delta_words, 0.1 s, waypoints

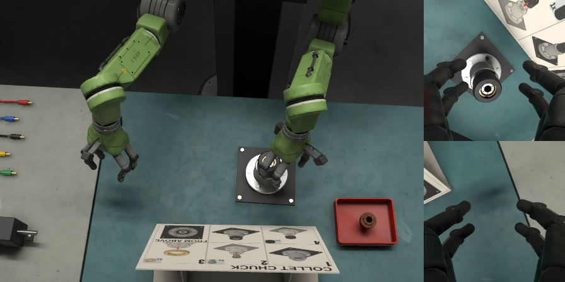R -286 1151 396, -12 94 -32, -91 3 42, 60, tips 19 -38 146, 18 38 147, -18 38 146, -18 -38 147. L 138 1151 385, -9 96 -25, -72 -24 -66, 75, tips 19 45 146, 18 -45 147, -18 -46 146, -18 45 147. Base. Camera 2175, -3 93 37, 100 3 0

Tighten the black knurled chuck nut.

R right 0 tipaway 0 open 1t500500500i500501500m500501500r500500500 L right 32 down 1 near 42 tipnear 2 ccw 12 tipleft 2 open 1t500500500i500500500m500500500r500501500 B501500500
